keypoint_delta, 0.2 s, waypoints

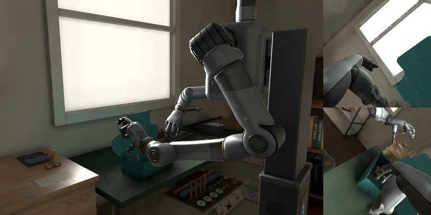R 63 364 1283, -13 99 9, -58 0 -81, 66, tips 17 6 124, 27 88 125, 6 88 125, -13 40 67. L -148 281 996, -67 39 64, 27 92 -28, 96, tips 17 13 122, 29 -104 124, 6 -107 125, -13 -41 67. Base. Camera 1296, 0 16 99, 100 0 0

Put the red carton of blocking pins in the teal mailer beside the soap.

R548510530477494511485496517t500500500i500499500m500499500r500500500 L500500500500500500500500500t500499500i500498500m500500500r500500500 B500500500
